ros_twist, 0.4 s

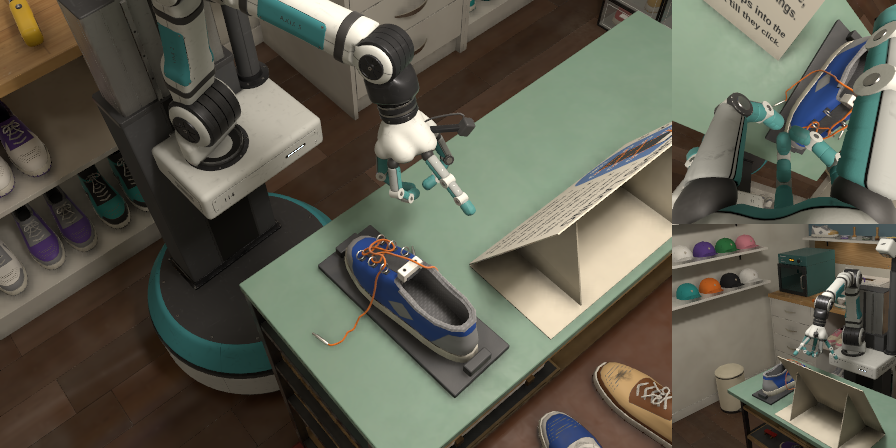R 572 110 159, 35 -4 -93, -33 -94 -8, 12, tips 0 -14 132, 113 -37 129, 8 12 132, -8 11 132, -112 -36 129. Base. Camera 1087 -420 1114, -48 33 -81, 66 75 -8

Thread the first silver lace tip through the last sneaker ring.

twist: {linear: {x: -0.096, y: 0.108, z: -0.128}, angular: {x: 0.28, y: 0.60, z: -0.86}}
gripper: {position: 0.012}
thumb: {thumb_x: 0.000, thumb_y: 0.000, thumb_z: 0.000}
index: {index_x: 0.000, index_y: 0.000, index_z: 0.000}
middle: {middle_x: 0.000, middle_y: 0.000, middle_z: 0.000}
ring: {ring_x: 0.000, ring_y: 0.000, ring_z: 0.000}
little: {little_x: 0.000, little_y: 0.000, little_z: 0.000}
cmd_vel: {linear: {x: 0.000, y: 0.000}, angular: {z: 0.000}}
